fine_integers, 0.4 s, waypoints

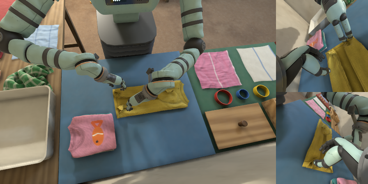R 392 -96 72, 0 0 -100, 33 94 0, 33, tips 13 17 104, 18 62 105, 3 62 105. L 498 -24 81, -1 0 -100, -34 94 0, 33, tips 13 -16 104, 18 -62 106, 3 -62 105. Base. Camera 681 -76 681, -37 11 -92, 16 98 6
39212,-9588,7184,-5218,-30941,-37,3290,1278,1666,10441,1788,6216,10523,304,6216,10520,49799,-2411,8102,5369,-30886,-34,3310,1270,-1634,10435,1761,-6204,10554,333,-6204,10519,0,0,0

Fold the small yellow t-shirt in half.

38830,-9879,3959,-2789,-31203,38,3283,1292,1638,10443,1785,6223,10521,307,6223,10516,51532,-8719,4057,2962,-31212,7,3300,1284,-1607,10436,1758,-6210,10551,337,-6210,10515,23,-1,0
